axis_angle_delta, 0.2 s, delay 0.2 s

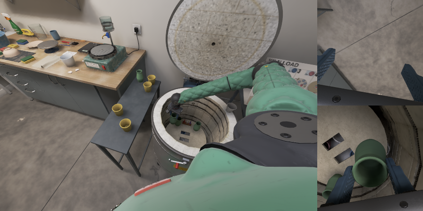R 580 -454 407, -1 0 -100, 91 41 0, 51. L 592 693 1052, 0 0 -100, 0 100 0, 110. Base. Head -30 50. Camera 127 -37 1266, 55 -32 -77, -50 -87 0

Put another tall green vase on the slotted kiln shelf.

right position: 0.3 0.2 -9.1; rotation: -0.05 -1.00 -0.05 0.3; gripper: 4.5
left position: 0.0 0.0 0.0
base: 0.0 0.0 0.0
